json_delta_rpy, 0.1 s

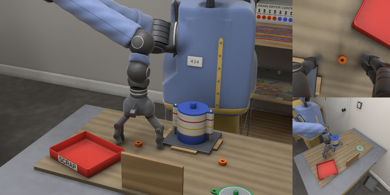R 630 -202 35, 1 0 -100, -13 -99 0, 123, tips 0 -73 177, 15 72 178, -15 72 178. Base. Camera 2094 103 874, -90 -17 -41, -18 98 -1

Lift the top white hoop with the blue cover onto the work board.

{"arm": {"position": {"x": 0.2, "y": 0.1, "z": 6.6}}}
